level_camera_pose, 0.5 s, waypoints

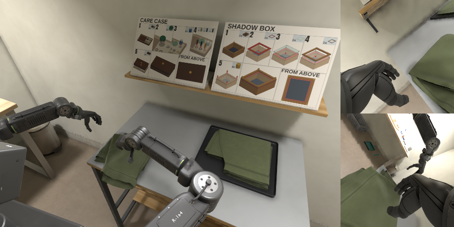R -220 652 600, 3 94 35, -91 -12 40, 39, tips 12 14 104, 18 65 105, 3 65 105, -11 65 102, -23 67 92. L -419 651 768, 10 99 -8, -52 -1 -85, 49, tips 13 -8 104, 18 -70 105, 3 -70 105, -11 -71 102, -23 -73 92. Base. Camera 782, -2 60 80, 100 3 0
R445663400503594535409488540039t500500500i500500500m500500500r500500500l500500500 L395663442510599492448499415049t500500500i500500500m500500500r500500500l500500500 B500500500

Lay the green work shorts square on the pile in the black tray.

R454663411494598521440480577044t500497500i500503500m500502500r500504500l500503500 L400663444509599490453496412051i500499500r500499500
